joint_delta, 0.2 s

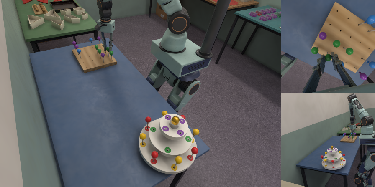R joints 33 36 -27 117 29 33 -125, 274 -354 92, 0 0 -100, 71 -70 0, 24. Torso joints 381. Base. Camera 648 637 701, -40 -59 -70, -86 51 7

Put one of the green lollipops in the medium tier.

R499497498500498502502497 B500500500
